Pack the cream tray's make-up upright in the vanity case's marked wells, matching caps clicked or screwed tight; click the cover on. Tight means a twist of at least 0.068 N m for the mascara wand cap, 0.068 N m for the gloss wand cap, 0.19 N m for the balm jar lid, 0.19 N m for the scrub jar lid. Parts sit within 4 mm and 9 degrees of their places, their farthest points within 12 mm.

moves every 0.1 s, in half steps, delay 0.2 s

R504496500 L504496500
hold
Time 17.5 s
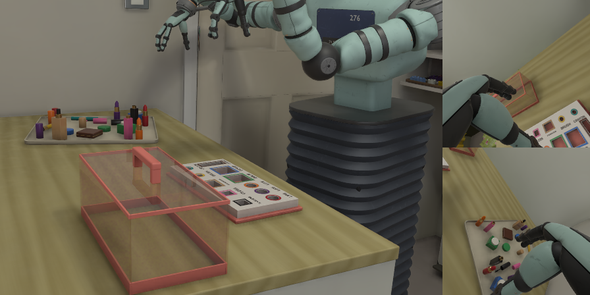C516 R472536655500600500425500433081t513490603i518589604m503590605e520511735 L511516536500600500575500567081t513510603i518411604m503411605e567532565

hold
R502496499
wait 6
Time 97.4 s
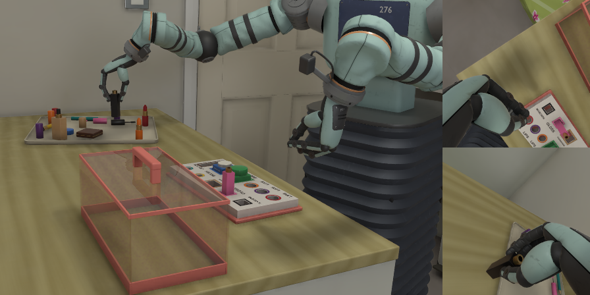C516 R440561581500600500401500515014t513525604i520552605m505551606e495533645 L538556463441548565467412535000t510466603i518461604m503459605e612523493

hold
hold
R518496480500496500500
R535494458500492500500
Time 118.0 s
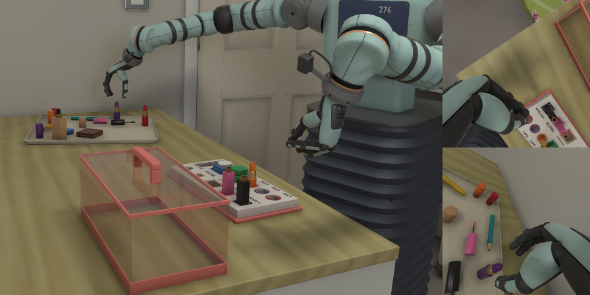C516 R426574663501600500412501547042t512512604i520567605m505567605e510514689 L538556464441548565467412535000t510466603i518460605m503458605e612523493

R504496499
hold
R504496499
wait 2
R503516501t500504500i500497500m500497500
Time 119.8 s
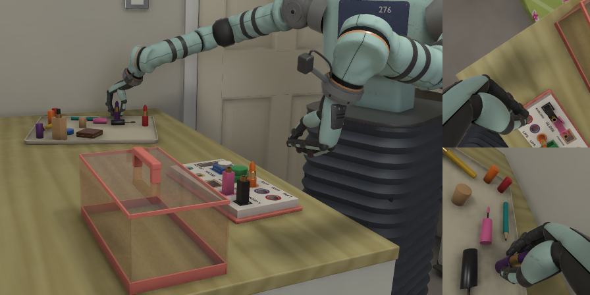C516 R426589662500600500412500547016t513525604i520553606m505553605e511524686 L538556464441548565467412535000t510466604i517462604m503458605e612523493

R527444464500490500500t500505499i499496499
R544454436500480500500m500497499 Li501499500
R553468417500476500500t501506499
R558482411500474500500 Lt501497499i501498500
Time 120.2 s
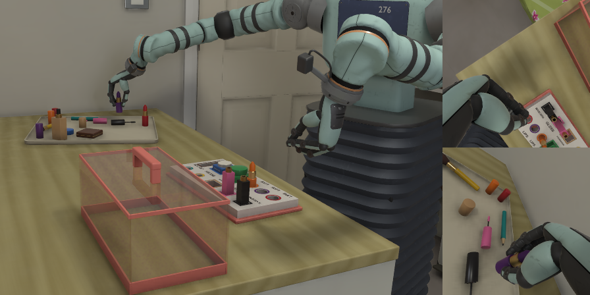C516 R431579655500600501408499540015t512525604i520552605m505553605e511517689 L538556464441548565467412535000t510466603i518462604m503458605e612523493

R557488409499472498500
R557488409499472498500
R559488408498472501500 Lt501498499
R561488408498472501500
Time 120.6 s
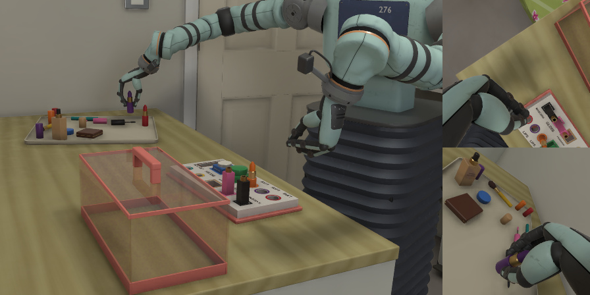C516 R443576635500600501402499521014t513525604i520552605m505553605e511516689 L538556464441548565467412535000t510466603i518462604m503458605e612523493

R560488406499472498500
R558490406499472498500
R559490408499472498500
R559488408497472499500
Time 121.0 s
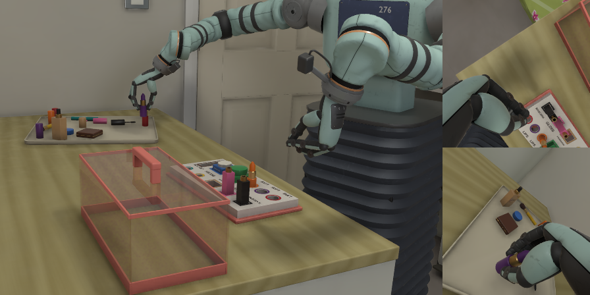C516 R456574615499600501400499500014t513525604i520552605m505553605e508520684 L538556464441548565467412535000t510466603i518462604m503458605e612523493

R559488408497472499500
R559488408500472500500
R559488408500472500500
R559488408499472498500
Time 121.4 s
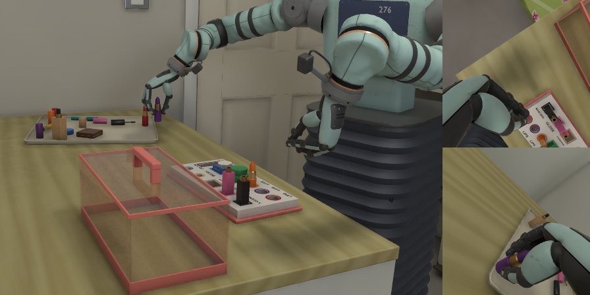C516 R468573595499600501402499479014t513525604i520552605m505553605e503527674 L538556464441548565467412535000t510466603i518462604m503458605e612523493

R557488409497472499500
R557488409498472501500
R559488408500472500500
R559488410500472500500
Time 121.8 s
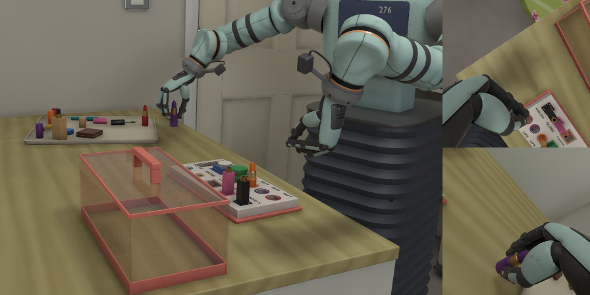C516 R481571575499600501409499459014t513525604i520552605m505553605e499535659 L538556463441548565467412535000t510466603i518462604m503458605e612523493

R558488411497474499500
R558488411497474499500
R558488411500472500500
R558490411500472500500
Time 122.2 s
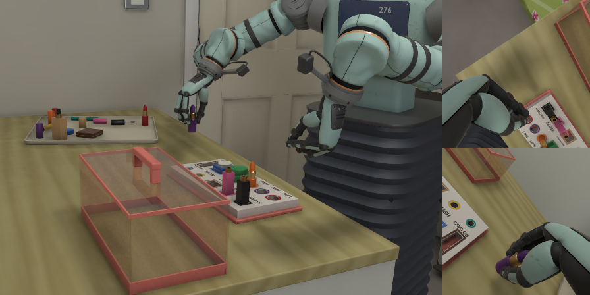C516 R494569554499600500419499441014t513525604i520552605m505553605e498541640 L538556463441548565467412535000t510466603i518461604m503458605e612523493

R558488411497472499500
R556488412497474499500
R556488412498474501500
R558488411500472500500
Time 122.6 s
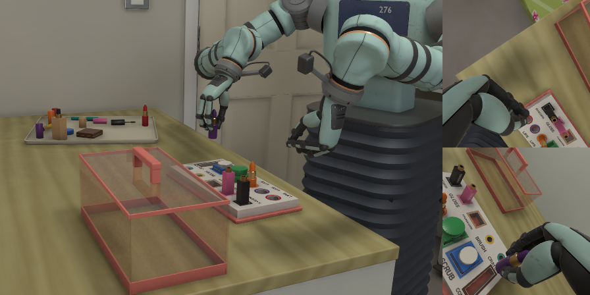C516 R506567534499600500434500425014t513525604i520552605m505553605e501543621 L538556463441548565467412535000t510466603i518461604m503458605e612523493

R558490411499472498500
R556490412497474499500
R555498414497474499500
R550512420498474501500
